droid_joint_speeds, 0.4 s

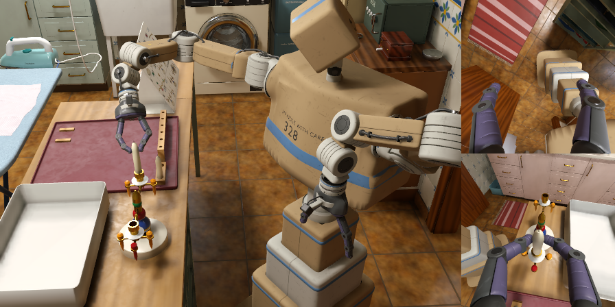R joints 102 75 -92 90 -58 38 147, 455 -356 1069, 35 70 -62, 90 -45 0, 15, tips 0 -16 146, 0 15 147. L joints 139 35 -112 140 -64 30 -76, 260 227 1041, 0 0 -100, 0 -100 0, 126, tips 0 75 146, 0 -74 147. Torso joints 503. Base. Camera 957 760 1894, -50 -64 -58, -79 62 -1

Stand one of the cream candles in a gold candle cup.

[-0.05, 0.01, -0.01, 0.00, 0.04, -0.01, -0.01, 1.00, 0.000, 0.000, 0.000, 0.000, 0.000, 0.000, 0.00, 0.00, 0.00, 0.00, 0.00, 0.00, 0.00, 0.00, 0.000, 0.000, 0.000, 0.000, 0.000, 0.000, 0.000, 0.000, 0.000, 0.000]
